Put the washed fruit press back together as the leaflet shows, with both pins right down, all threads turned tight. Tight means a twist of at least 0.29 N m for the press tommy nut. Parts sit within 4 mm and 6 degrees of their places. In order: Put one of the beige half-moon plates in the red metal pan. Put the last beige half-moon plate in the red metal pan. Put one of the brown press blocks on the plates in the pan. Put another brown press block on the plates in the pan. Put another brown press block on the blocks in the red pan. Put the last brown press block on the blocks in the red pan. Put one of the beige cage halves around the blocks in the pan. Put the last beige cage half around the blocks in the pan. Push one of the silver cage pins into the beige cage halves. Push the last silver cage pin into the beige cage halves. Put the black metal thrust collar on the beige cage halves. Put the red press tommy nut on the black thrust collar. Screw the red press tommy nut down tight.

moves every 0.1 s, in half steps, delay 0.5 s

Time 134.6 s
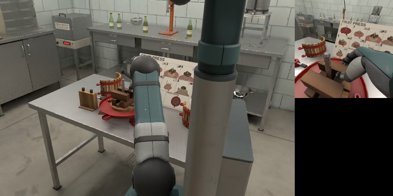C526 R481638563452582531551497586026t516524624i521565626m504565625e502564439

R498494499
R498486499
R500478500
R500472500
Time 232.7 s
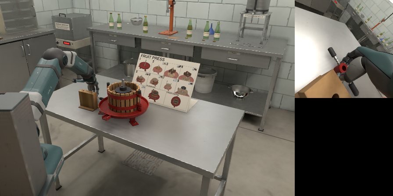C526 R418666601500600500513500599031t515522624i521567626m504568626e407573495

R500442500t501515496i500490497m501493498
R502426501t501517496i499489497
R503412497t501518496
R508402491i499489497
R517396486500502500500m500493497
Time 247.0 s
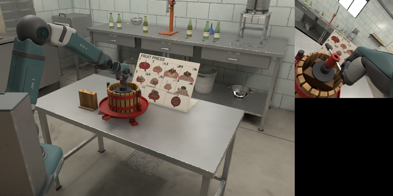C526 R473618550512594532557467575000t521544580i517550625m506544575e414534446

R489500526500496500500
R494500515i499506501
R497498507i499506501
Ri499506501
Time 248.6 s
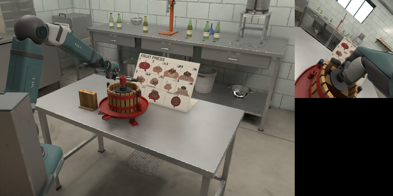C526 R459619559509594533549467581000t521544580i517550625m506544575e411535448

R519502543i499506501
R538502543500504500500i499506501
R556502537500506500500i499506501
R566502518500510500500i499506501
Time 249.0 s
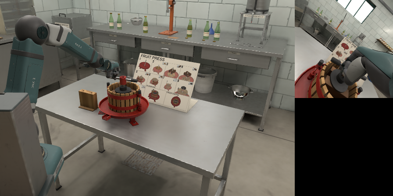C526 R459619561509594533548467581000t521544580i517550625m506544575e411535449

R569502492502512501500i499506501
R560502467503512499500
R548502449501510498500
R526502435500510500500i499508502
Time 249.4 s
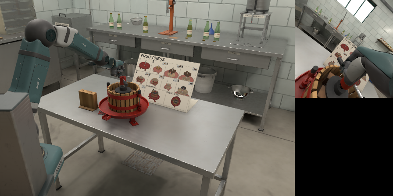C526 R465619570509594533549468581000t521544580i517550625m506544575e415539456

R502502429500506500500
R475502432
R456502446500498500500i499503500
R441502470500494500500i499503500
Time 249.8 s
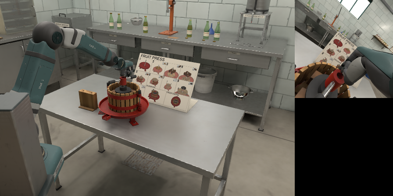C526 R479620566511594532556467576000t521544580i517549625m506544575e419541458

R431502492497490501500i499502500
R433504519497486501500i500502500
R443504541500486500500i500501500
R463502560500488500500i500500499
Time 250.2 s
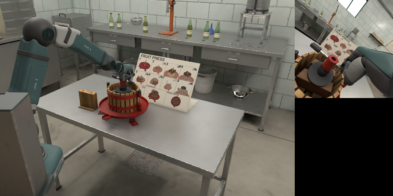C526 R477620552513594532558467574000t521544580i516554626m506544575e416536450

R483502571499492502500
R509502569
R532502562
R551502544503504499500
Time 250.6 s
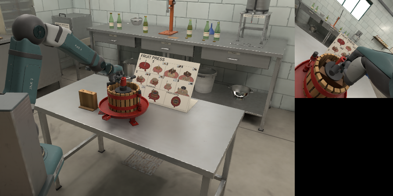C526 R463621552510594533552467579000t521544580i516553626m506544575e411534445

R565502521503508499500i499506501
R568502494500510500500i499507501
R563502470500512500500
R550502450500512500500i499507501
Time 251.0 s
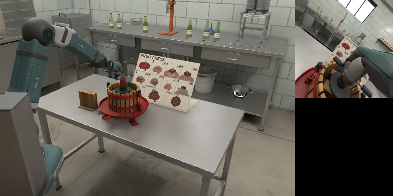C526 R462621567508594532549468581000t521544580i517548624m506544575e413537454

R531502437500510500500i499507501
R506504431500506500500i499507501
R481502433501504498500
R458502445500498500500
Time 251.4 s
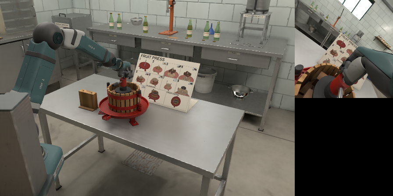C526 R476622569510594532554468578000t521544580i517548625m506544575e419542460

R442502462500494500500i499503500
R433502489500490500500
R431502514499488502500i500500499
R444502535497488501500i500500499
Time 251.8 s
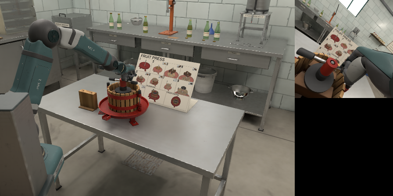C526 R480622556513594532559467574000t521544580i517552626m506544575e419538453

R459502545498488499500i500502500
R475502548500492500500
R486502542i499505501
R494502528500498500500
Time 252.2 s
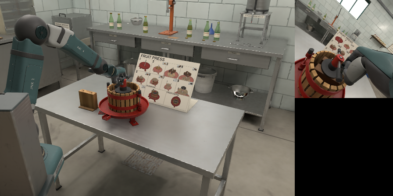C526 R467623550511594533555466577000t521544580i516552626m506544575e412534446

R499500517500498500500
R501498509i499506501
R500498504
hold
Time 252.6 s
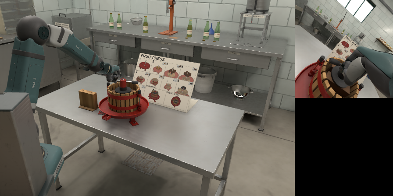C526 R460623559509594533549467581000t521544580i517549625m506544575e412535450

Ri499507501
hold
R500500504
R502502510
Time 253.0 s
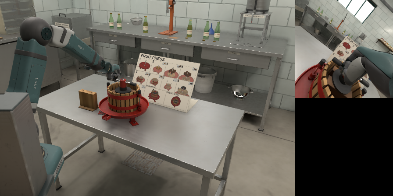C526 R459623562508594533548467581000t521544580i517549625m506544575e413537452

R503502512
R504502511i499506501
R504500511
R504500511i499506501
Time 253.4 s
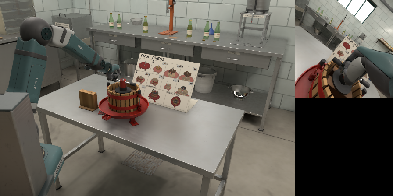C526 R459623563508594533548467581000t521544580i517550625m506544575e413537453

R506500511
R506500511
R507500509
R507500509
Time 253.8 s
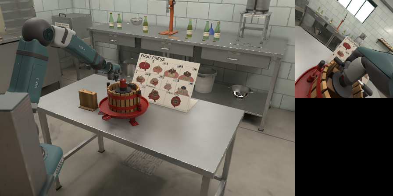C526 R460623565508594533548467581000t521544580i517550625m506544575e413537454

R506500511503500499500
R508500512
R509500510500500500500i498510502
R510500511
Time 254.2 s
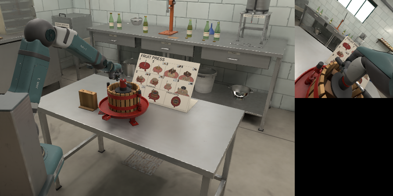C526 R462623567508594533548467581000t521544580i517549625m506544575e414538456

R510500511500502500500i498511502
R498502499500500500500
R496502498i497516504
Ri498513503
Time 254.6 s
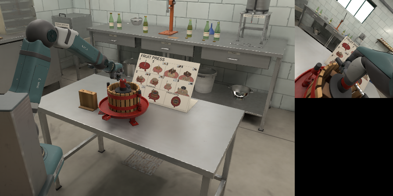C526 R463623568509594533548467581000t521544580i518545624m506544575e415539457

R500500504i498514503
hold
Ri497515503
Ri497516503
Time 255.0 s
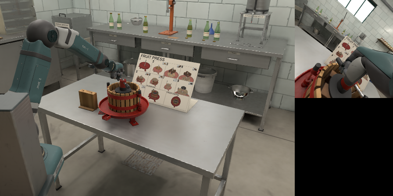C526 R463623568509594533548467581000t521544580i517546624m506544575e415539458

R503500508503500499500
R504500511i497516503
Ri497517503
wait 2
R494498499
R488494493
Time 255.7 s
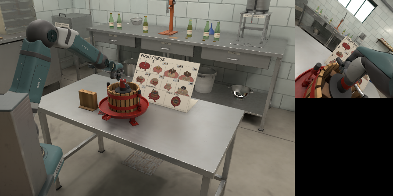C526 R463623568509594533548467581000t521544580i517547624m506544575e415539458

R488474493
R488450493500498500500
R486438481i498511501
R485432465500500500500i501495499
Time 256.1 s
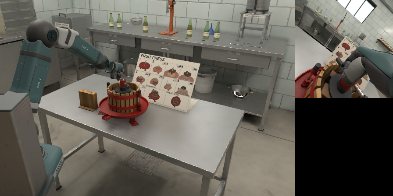C526 R463623568509594534548467581000t521544580i517547624m506544575e415539458

R476438444i501491498
R468448427i502490498
R466458422i501494498
R467464425
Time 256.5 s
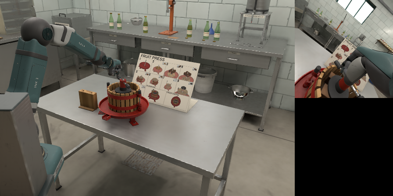C526 R461616566509594534548466581000t521544580i515558627m506544575e413537453

R471472435
R477476447i500499500
R484482461i500498500
R490490474i500499500
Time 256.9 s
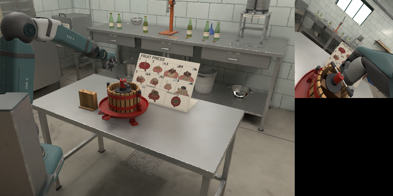C526 R455603553509594534548466581000t521544580i517550625m506544575e406531439

R495496487
R498496495i500501500
R499498497500500500500
hold
